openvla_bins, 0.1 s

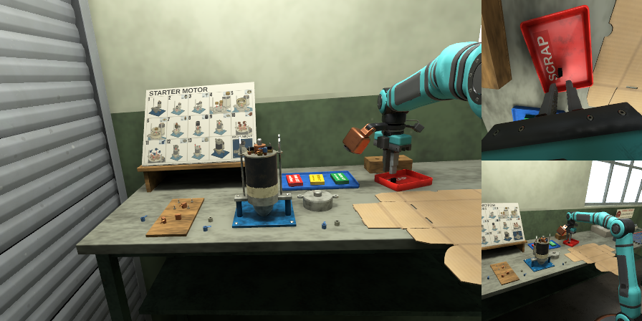R 496 28 956, 7 96 27, 28 25 -93, 18. Camera 385, -8 -96 -28

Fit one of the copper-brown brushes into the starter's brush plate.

112 121 123 128 130 129 41
